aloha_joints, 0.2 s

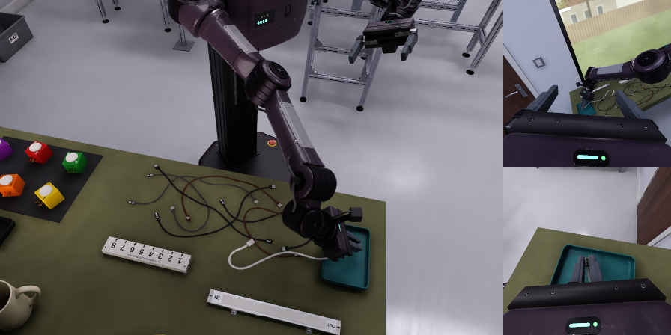R joints 66 -17 60 39 51 -73 43, 722 -136 45, 33 63 -71, 88 -47 -1, 9. L joints 4 61 2 138 -32 7 -129, 452 81 337, 50 -86 -7, -81 -44 -40, 110. Torso joints 689. Camera 903 -545 822, -52 32 -79, 52 85 0
[0.064, 1.062, 0.039, 2.402, -0.561, 0.126, -2.252, 1.00, 1.151, -0.289, 1.040, 0.680, 0.883, -1.281, 0.745, 0.08, 0.689]

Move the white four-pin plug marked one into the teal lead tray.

[0.065, 1.062, 0.039, 2.402, -0.561, 0.126, -2.252, 1.00, 1.151, -0.288, 1.039, 0.679, 0.883, -1.282, 0.746, 0.00, 0.689]
